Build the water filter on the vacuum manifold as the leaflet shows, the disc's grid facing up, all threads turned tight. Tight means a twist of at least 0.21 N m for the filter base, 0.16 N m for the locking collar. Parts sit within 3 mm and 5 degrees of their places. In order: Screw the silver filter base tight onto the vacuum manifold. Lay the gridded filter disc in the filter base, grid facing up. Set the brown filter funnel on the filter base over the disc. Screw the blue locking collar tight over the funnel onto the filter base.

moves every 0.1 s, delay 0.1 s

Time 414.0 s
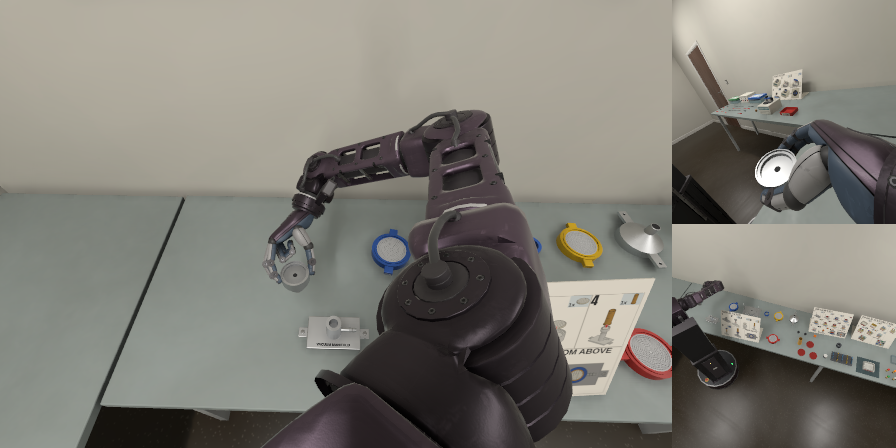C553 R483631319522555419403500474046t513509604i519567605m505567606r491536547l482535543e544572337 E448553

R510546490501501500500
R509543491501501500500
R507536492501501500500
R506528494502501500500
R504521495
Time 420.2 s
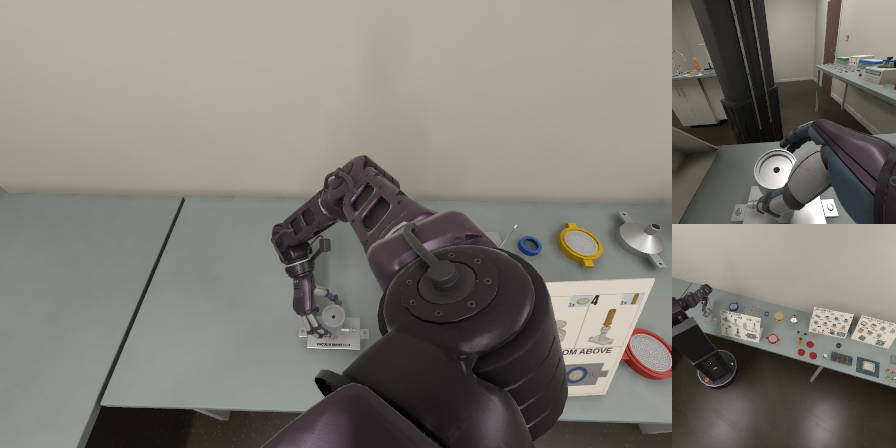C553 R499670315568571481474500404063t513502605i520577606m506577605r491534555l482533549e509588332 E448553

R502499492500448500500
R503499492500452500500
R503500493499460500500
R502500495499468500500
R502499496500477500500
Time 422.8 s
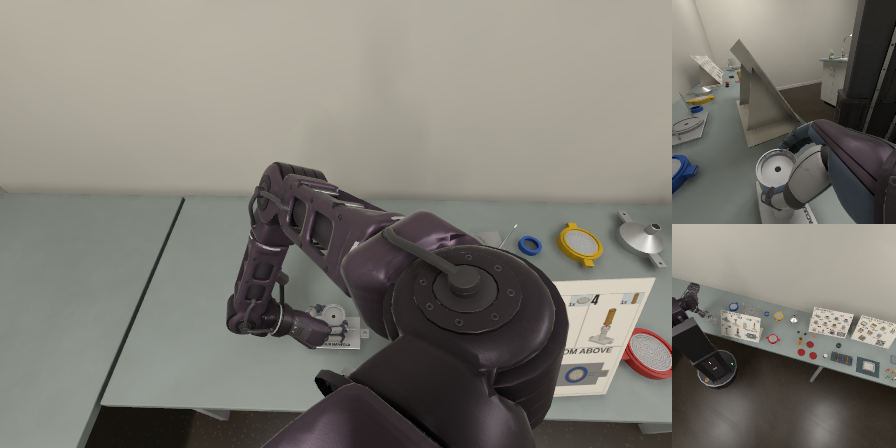C553 R500670315548571551573500431045t513509605i520567605m505568605r491534552l482533547e486584326 E448553

R497499502501534500500
R497499503500543500500i499489499r500500498l500501498
R497500504500549500500
R498500505500552500500
R500499505500554500500r500501498l500501499
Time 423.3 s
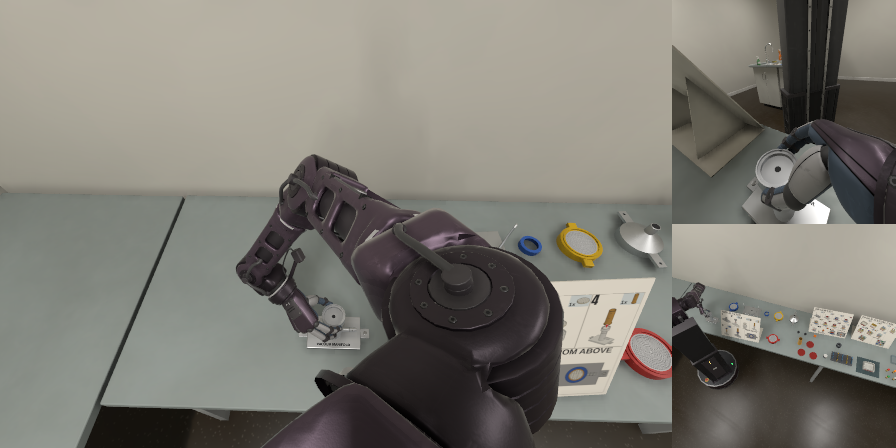C553 R499670315570571511515500401045t513509604i520567605m506567605r492533549l482534544e498585330 E448553

R501499505501554500500
R502500505501553500500
R503500504501553500500
R504500503500554501500e557491502
R505500502500554501500t502522496r500501499
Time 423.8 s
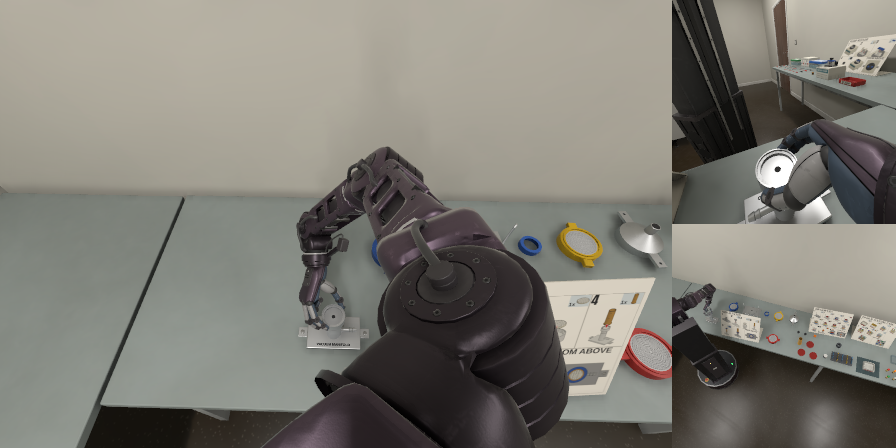C553 R499670316548571449426501432045t512509604i520567606m506567605r492534548l482535543e523586335 E448553

R506500501500553500500
R506499500500551500500
R505499499501545500500
R504499498500538500500
R503500498500528500500
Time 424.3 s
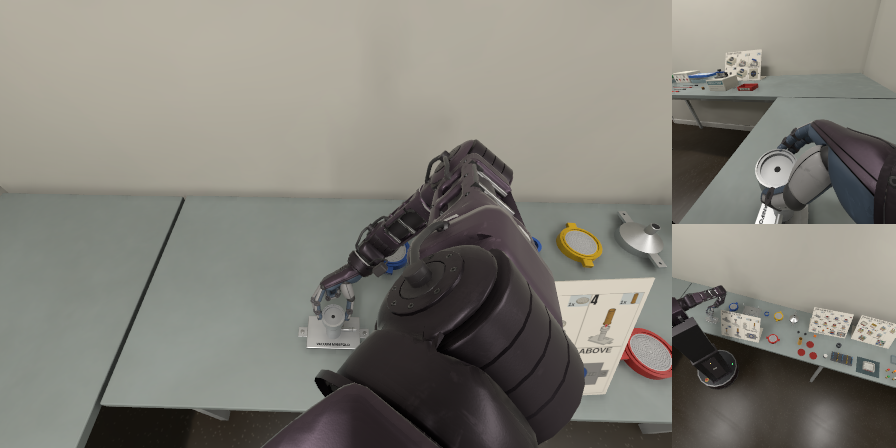C553 R499670317488571431402500518045t513509604i520567606m506567605r492535547l482535543e551580331 E448553

R503500498500519499500
R502500498500510499500
R501500498500504500500
hold
hold
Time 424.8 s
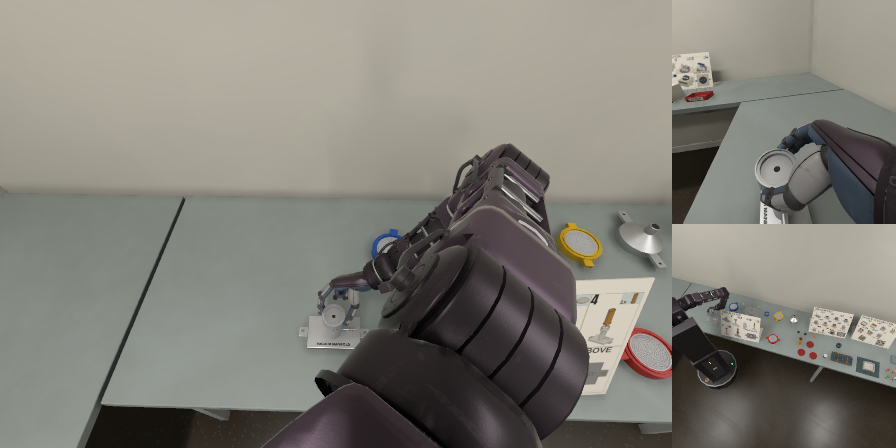C553 R500670317467572438412501548045t513509604i521567606m506567605r492535547l482535543e559579328 E448553

R500499498500498500500t501517498i498492499m499491498r500501500
R500499498500497500500t500506500i499497500m500497500
R500500498500497500500t500499500i500501500m500501500r500499500
R500500498500496500500t500497500i501503500m500503500r500499500
R499500498499492500500t500495500i500505500m500505500
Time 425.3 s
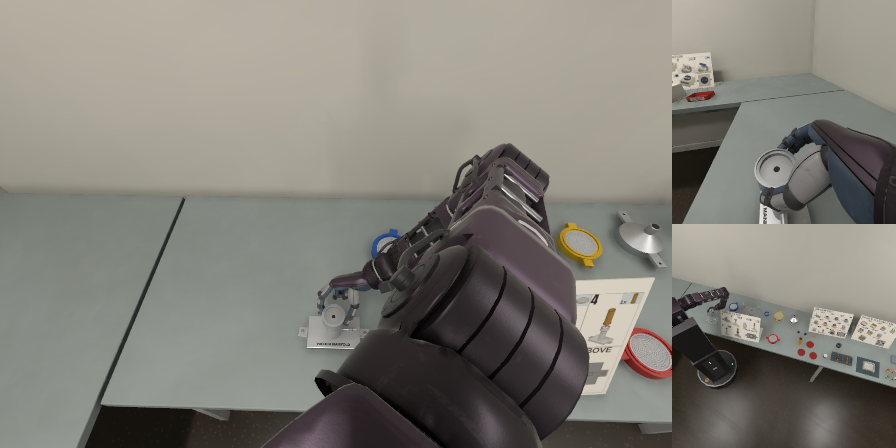C553 R500670317468572438411501546048t514508605i520568606m506568606r492536547l482535543e559579328 E448553

R497500497499486500500t499493500i499509500m500509500r500500503l500500501
R495499497500479500500t499495500m500506500r500499503l501498505
R494499498500471500500t499498500i499503500r500499506l500499503
R494500498499461500500
R494500498499454500500t500501500r500500502l500500501
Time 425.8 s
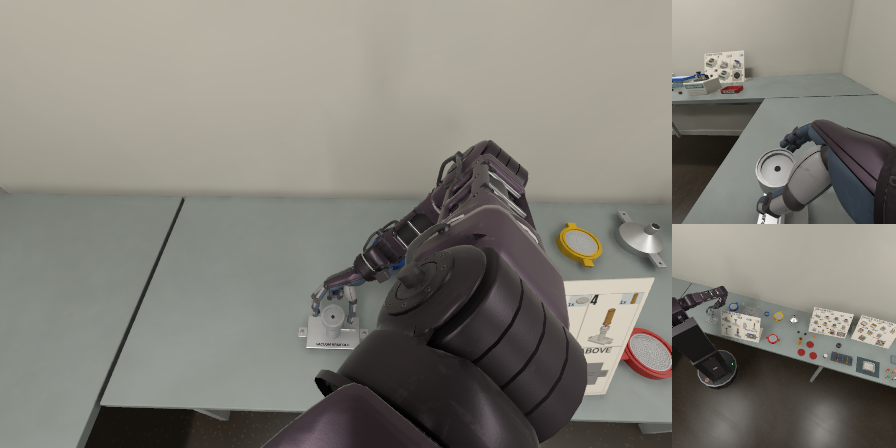C553 R499670316487571431402500518063t513501605i520577606m506577605r492534551l482533547e552580331 E448553

R493500498500449500500r500500502
R493500496500447499500e437511506
R494500494500446499500r500500502l500500501e435509502
R495499493500445500500l500500501
R496499493499446500500l500500501
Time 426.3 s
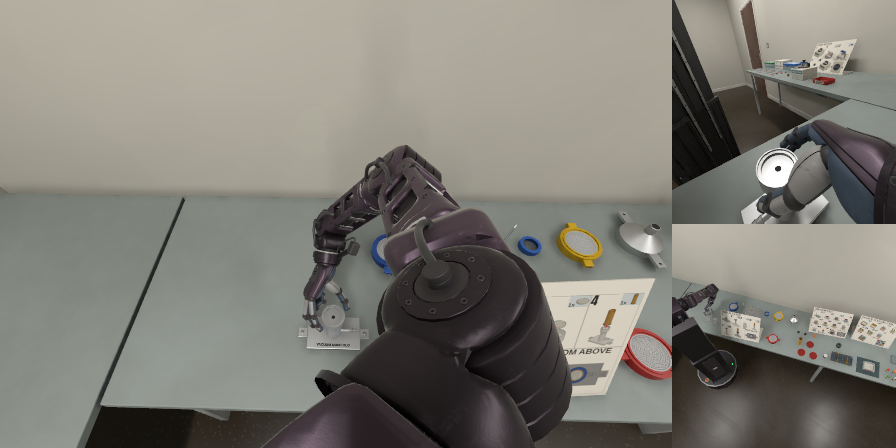C553 R499670316547571447425501434062t513502605i520577606m506577605r492534554l482533548e523586334 E448553

R498499492499445500500l501499502
R499499491499445500500
R500499491500446500500
R501499491500448500500e462494489
R502500492499452500500e466495488
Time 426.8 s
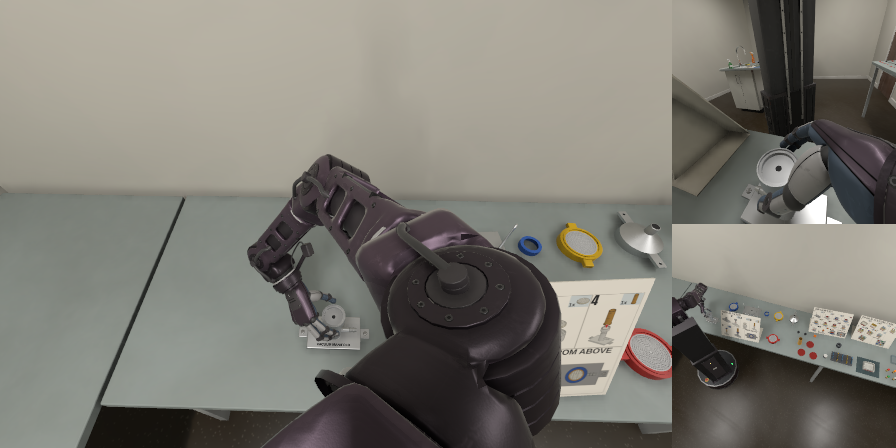C553 R499670315570570509512501401062t513502605i520577606m506577605r492534555l482532550e499586330 E448553

R502500494499459499500e472497488
R502500495499468499500e480498490
R502499496499478500500
R502500497500486500500
R501500497500493500500
